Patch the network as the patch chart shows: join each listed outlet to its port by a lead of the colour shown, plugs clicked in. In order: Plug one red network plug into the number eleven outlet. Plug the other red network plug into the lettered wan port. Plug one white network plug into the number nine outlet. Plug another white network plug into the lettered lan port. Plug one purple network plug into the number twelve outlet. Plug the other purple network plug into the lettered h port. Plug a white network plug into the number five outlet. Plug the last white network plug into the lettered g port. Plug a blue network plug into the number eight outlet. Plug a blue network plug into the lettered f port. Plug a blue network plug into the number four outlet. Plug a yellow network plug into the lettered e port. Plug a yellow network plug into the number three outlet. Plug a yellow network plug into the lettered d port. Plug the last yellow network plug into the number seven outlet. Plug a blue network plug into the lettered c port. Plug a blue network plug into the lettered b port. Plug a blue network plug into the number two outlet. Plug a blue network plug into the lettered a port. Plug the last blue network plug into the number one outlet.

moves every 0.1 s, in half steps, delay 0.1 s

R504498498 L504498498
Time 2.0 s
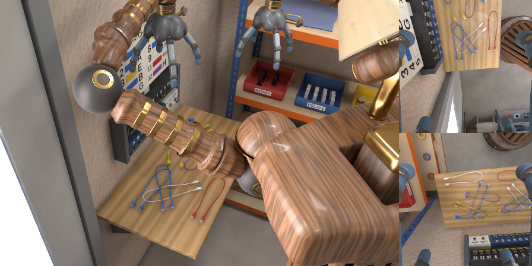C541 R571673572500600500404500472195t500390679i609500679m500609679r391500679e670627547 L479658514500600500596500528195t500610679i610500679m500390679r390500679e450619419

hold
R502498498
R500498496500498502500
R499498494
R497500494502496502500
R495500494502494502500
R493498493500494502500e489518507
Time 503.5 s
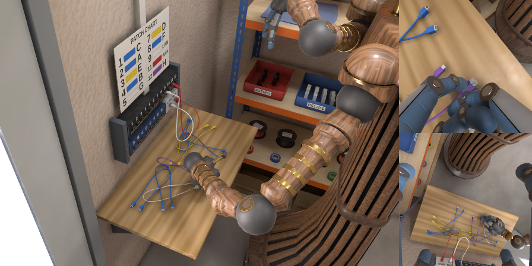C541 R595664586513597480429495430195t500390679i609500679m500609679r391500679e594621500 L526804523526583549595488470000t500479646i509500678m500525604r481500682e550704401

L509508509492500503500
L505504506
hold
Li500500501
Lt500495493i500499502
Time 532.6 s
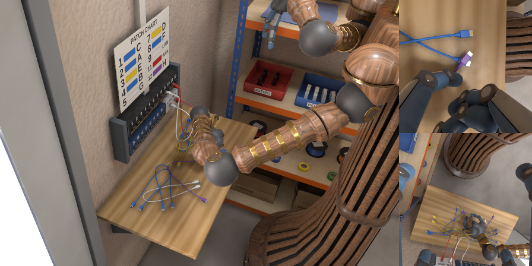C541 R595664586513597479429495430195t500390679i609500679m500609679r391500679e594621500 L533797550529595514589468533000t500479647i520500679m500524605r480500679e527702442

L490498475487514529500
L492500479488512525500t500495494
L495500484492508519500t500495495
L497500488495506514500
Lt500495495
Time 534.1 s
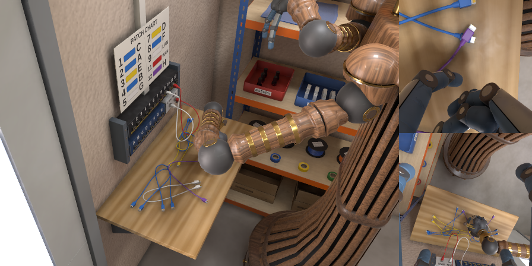C541 R595664586513597480429495430195t500390679i609500679m500609679r391500679e594621500 L529798545508600503596492525000t500479646i520500679m500525604r480500679e523693445

L511500535510490473500t500495495
L511500535510490473500e517540507
L511502535510490473500t500495492
L511502535511490471500
L509502535512490473500t500495492
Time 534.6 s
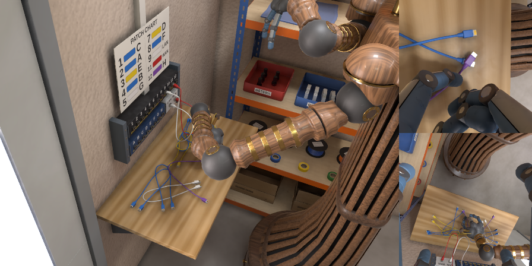C541 R595664586513597480429495430195t500390679i609500679m500609679r391500679e594621500 L532798553529595511590469531000t500479648i520500679m500524605r480500679e526702447

L509502531510490477500
L510502525506492479500t500495494
L508500519505494486500t500495495
L505500514503496492500t500495495
L505498506502498496500t500495495
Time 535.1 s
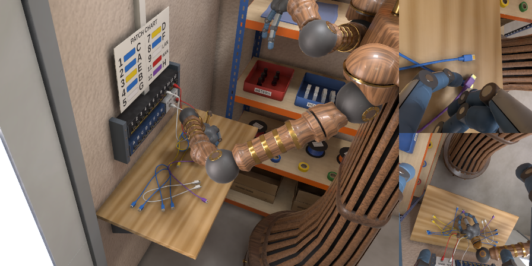C541 R595664586513597480429495430195t500390679i609500679m500609679r391500679e594621500 L534799562548585522577447535000t500479646i520500679m500525604r480500679e530710451

Lt500495495
hold
L502500502t500495492
L504500502
L512502501497500506500t500495492
L522506502493500515500
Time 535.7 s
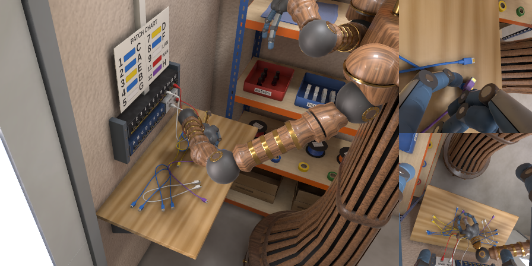C541 R595664586513597480429495430195t500390679i609500679m500609679r391500679e594621500 L535799563551583524575444535000t500479646i520500679m500524605r480500679e530711451

L534510503490500523500t500495494
L544514502488500527500t500495495
L541516504490500525500t500495495
L532516503492500521500t500495495
L518518500495500512500t500495495
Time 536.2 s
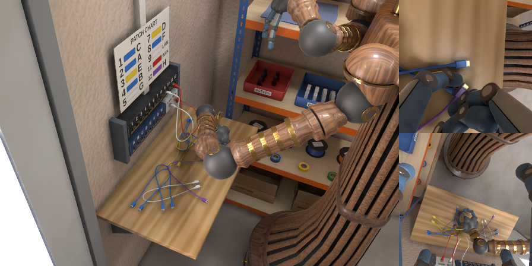C541 R595664586513597479429495430195t500390679i609500679m500609679r391500679e594621500 L543803563533593516584463539000t500479647i520500679m500525604r480500679e528706453

L506520499
L494514497500500498500t500495492
L489508493500500496500
L485502493502500496500t500495492
L483500493503500494500
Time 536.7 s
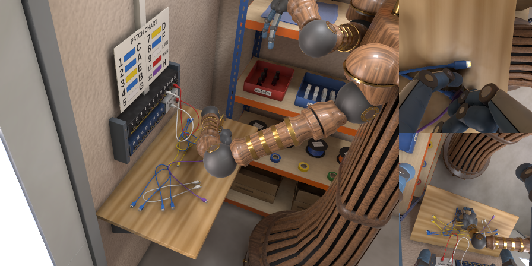C541 R594664586513597480429495430195t500390679i609500679m500609679r391500679e594621500 L543807562529595514586468540000t500479646i520500679m500524605r480500679e528707454

L483498491503500494500t500495494
L483498491503500492500t500495495
L488500495507500485500t500495495
L494500499510500481500t500495495
L498500498508500481500t500495495
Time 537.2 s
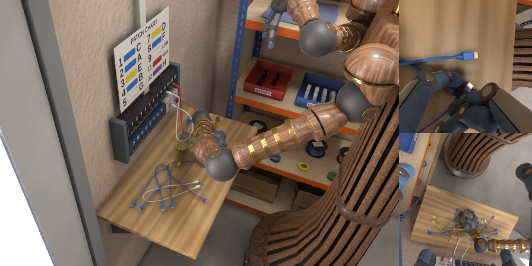C541 R595664586513597479429495430195t500390679i609500679m500609679r391500679e594621500 L538807560538591518582458538000t500479647i520500679m500525604r480500679e529709451

L500500500507500483500t500495496r501499500
Lt500495495
L502500500502500498500t500495492
Lt500495492
Lt500495492r501498499
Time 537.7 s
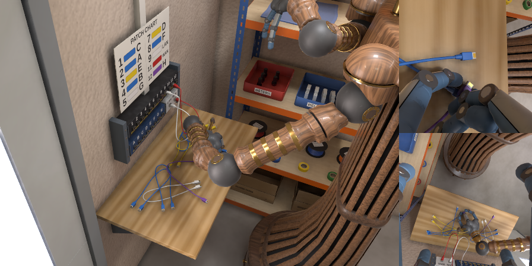C541 R595664586513597480429495430195t500390679i609500679m500609679r391500679e594621500 L538807560548585523577447536000t500479648i520500679m500524605r480500679e532713450

Lt500495493
Li492500499r504499499
Lt500495494r508499499
L502498502t500495495r508500499
Lt500495495i497500500r508500499
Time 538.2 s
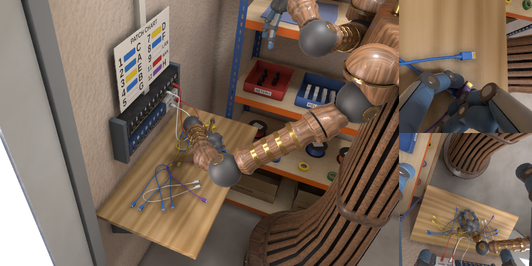C541 R595664586513597480429495430195t500390679i609500679m500609679r391500679e594621500 L538807560548585523577447536000t500479646i515500679m500525604r483500679e532713449

Lt500495496i496500500r508500499
Lt500495495i493500499
Lt500495491i492500498r509500497
Lt500495492i489499496r511500495
Lt500495492i488499494r513499493
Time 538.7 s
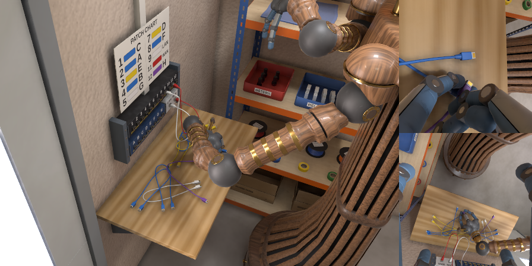C541 R595664586513597480429495430195t500390679i609500679m500609679r391500679e594621500 L538807560548585523577447536000t500479648i514500681m500524605r485500681e532712449

Li490499494r512498493
Li493499496r510498494
hold
hold
L504500502
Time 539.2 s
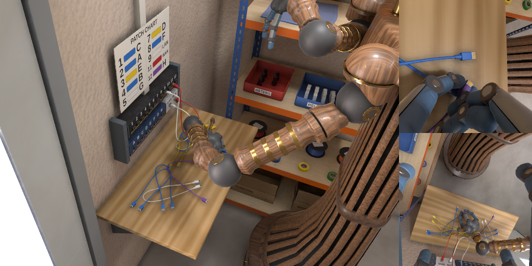C541 R595664586513597480429495430195t500390679i609500679m500609679r391500679e594621500 L538807560548585523577447536000t500479646i514500681m500525604r486500681e532713450

L508500503
L510500505
L513502507
L512502505
L510500503
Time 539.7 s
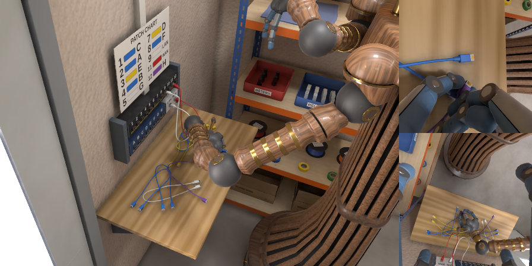C541 R595664586513597480429495430195t500390679i609500679m500609679r391500679e594621500 L540807561548585523577447536000t500479645i514499681m500524605r486499680e532713450

L508500503
hold
hold
hold
hold
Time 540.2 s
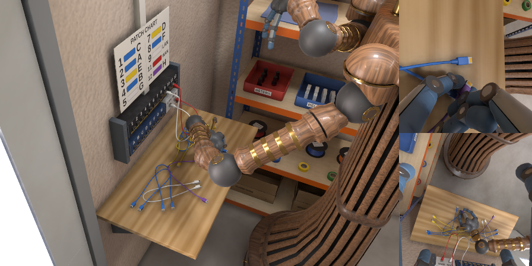C541 R595664586513597480429495430195t500390679i609500679m500609679r391500679e594621500 L541807561548585523577447536000t500479646i514499681m500525604r486499680e532713450

Lt500495496i508501501r495500500
Li508502501r493500501
Lt500495493r492500501
Li508501501r496500501
L502500500i508499500r500499500
Li501499498r504499500
